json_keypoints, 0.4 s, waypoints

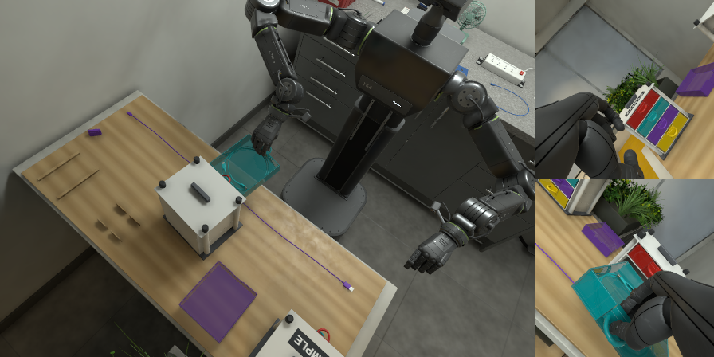R 526 -186 176, 10 -1 -99, 99 10 10, 4, tips 15 30 104, 17 48 106, 4 46 104, -10 43 102, -24 44 92. L 602 326 257, 51 -3 -86, -81 32 -49, 15, tips 14 -20 90, 14 -59 92, 6 -36 62, -8 -34 55, -18 -32 50. Base. Camera 1060 100 1010, -47 -22 -85, -61 78 14
{"right": {"points": [513.9, -184.8, 295.4, 514.7, -187.0, 174.8, 538.1, -184.7, 177.2], "thumb": [15.0, 30.5, 103.5], "index": [16.7, 47.6, 105.8], "middle": [3.8, 45.7, 104.2], "ring": [-9.5, 42.9, 101.6], "little": [-23.6, 43.8, 92.2]}, "left": {"points": [540.8, 330.2, 360.2, 587.7, 331.9, 248.3, 616.4, 320.6, 265.8], "thumb": [13.8, -19.5, 90.0], "index": [14.3, -59.0, 91.6], "middle": [5.5, -36.1, 62.1], "ring": [-8.5, -34.0, 55.2], "little": [-18.4, -32.4, 49.6]}, "base": [0.0, 0.0, 0.000]}

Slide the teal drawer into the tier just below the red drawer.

{"right": {"points": [516.5, -184.4, 301.0, 516.8, -185.5, 180.6, 536.6, -183.6, 182.2], "thumb": [15.0, 61.5, 87.5], "index": [16.4, 22.7, 91.9], "middle": [3.6, 37.0, 99.4], "ring": [-8.9, 37.1, 98.7], "little": [-23.4, 44.2, 92.2]}, "left": {"points": [540.6, 330.2, 360.3, 587.5, 331.9, 248.4, 616.4, 320.5, 266.0], "thumb": [13.8, -19.4, 89.9], "index": [14.3, -59.7, 91.4], "middle": [5.5, -36.3, 61.7], "ring": [-8.5, -34.0, 55.4], "little": [-18.1, -32.4, 49.6]}, "base": [0.1, 0.0, 0.000]}
